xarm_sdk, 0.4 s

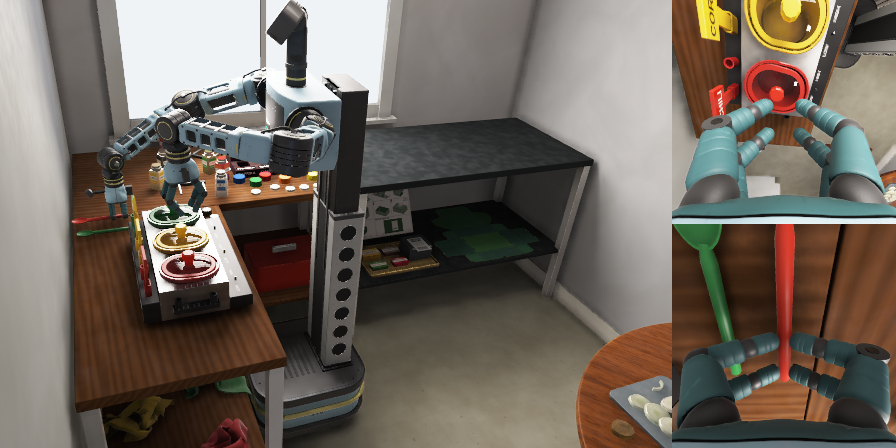R 594 -221 10, 0 0 -100, 4 -100 0, 7, tips 19 -11 108, 19 12 108, -19 12 108, -19 -12 108. L 425 261 289, -6 -1 -100, -98 -17 6, 22, tips 19 19 131, 19 -19 131, -19 -19 131, -19 19 131. Base. Camera 575 1622 1013, -34 -80 -49, -93 35 6
right.set_servo_cartesian([593.6, -220.9, 9.8, 179.8, -0.1, 2.2])
right.set_gripper_position(57)
right.move_thumb(18.5, -11.4, 108.4)
right.move_index(18.6, 12.3, 108.2)
right.move_middle(-18.6, 12.0, 108.1)
right.move_ring(-18.6, -11.9, 108.2)
left.set_servo_cartesian([424.8, 261.4, 289.0, 176.5, -0.2, -80.2])
left.set_gripper_position(167)
left.move_thumb(18.5, 19.0, 131.1)
left.move_index(18.6, -19.2, 130.7)
left.move_middle(-18.6, -19.1, 131.1)
left.move_ring(-18.6, 18.6, 131.1)
base.move(0.0, 0.0, 0.0)

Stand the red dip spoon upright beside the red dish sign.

right.set_servo_cartesian([593.0, -221.6, 107.0, 180.2, -7.2, 16.1])
right.set_gripper_position(0)
right.move_thumb(18.5, -9.4, 107.6)
right.move_index(18.6, 9.6, 106.6)
right.move_middle(-18.6, 9.7, 106.5)
right.move_ring(-18.6, -9.4, 106.9)
left.set_servo_cartesian([441.9, 200.2, 318.8, 160.5, -0.2, -48.9])
left.move_index(18.6, -19.7, 130.8)
left.move_middle(-18.6, -18.8, 131.0)
left.move_ring(-18.6, 19.0, 131.0)
base.move(-0.1, 0.2, 0.0)
